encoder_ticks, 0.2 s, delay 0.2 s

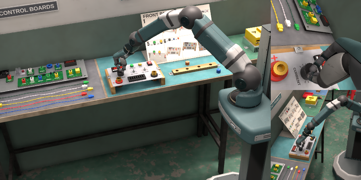R joints 53 46 80 17 0, 492 -538 84, 0 0 -100, 61 -79 -1, 0, tips 14 37 123, 18 49 121, 6 44 70. Torso joints 586. Base. Camera 757 1175 1117, -16 -81 -56, -97 23 -6
2646,2577,2961,2238,2048,0,14,37,123,18,49,121,6,44,70,586,0,0,2048

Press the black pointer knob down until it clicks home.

2646,2576,2954,2245,2048,13,15,28,125,15,66,125,6,44,74,587,0,0,2048
